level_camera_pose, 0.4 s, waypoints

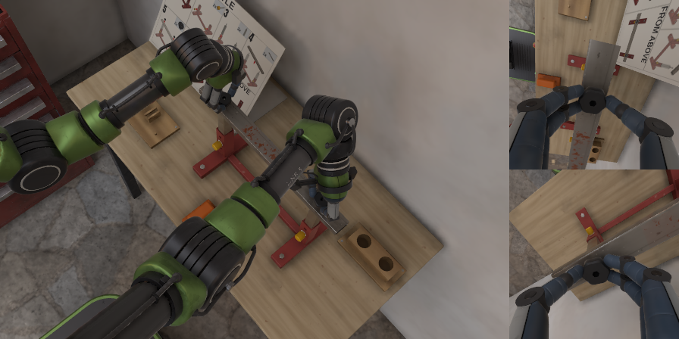R 179 987 383, 0 100 0, -26 0 97, 25, tips 0 -21 144, 12 21 146, -12 22 146. L -29 987 628, 0 100 0, 68 0 74, 25, tips 0 21 144, 12 -21 146, -12 -20 146. Base. Camera 1270, 4 91 42, 100 -4 0
R545747346500600500474500597025t500500500i500500500m500500500 L493747407500600500568500574025t500500500i500500500m500500500 B500500500

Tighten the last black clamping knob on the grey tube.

R545747346500600500436500577031t500497500i500503500m500504500 L492747407499600500530501595031t500503500i500496500m500496500
